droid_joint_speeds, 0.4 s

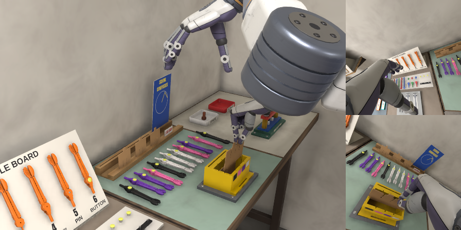R joints 26 59 -51 139 16 -96 92, 421 -252 145, 9 4 -100, 88 -48 6, 0, tips 15 39 125, 17 51 126, 6 45 64, -10 42 57, -22 41 52. L joints 102 23 -74 106 69 -101 78, 523 20 432, 0 0 -100, -100 0 0, 96, tips 15 12 123, 21 -106 124, 4 -106 125, -13 -107 122, -28 -104 102. Torso joints 760. Base. Camera 444 787 643, 15 -91 -39, -98 -18 4

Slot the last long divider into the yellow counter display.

[-0.05, 0.04, 0.00, 0.00, -0.03, 0.09, 0.04, 1.00, 0.000, 0.000, 0.000, 0.000, 0.000, 0.000, 0.000, 0.000, 0.000, 0.000, 0.000, 0.000, 0.000, 0.000, 0.000, 0.00, 0.00, 0.00, 0.00, 0.00, 0.00, 0.00, 0.00, 0.000, 0.000, 0.000, 0.000, 0.000, 0.000, 0.000, 0.000, 0.000, 0.000, 0.000, 0.000, 0.000, 0.000, 0.000, 0.000, 0.000, 0.000, 0.000]
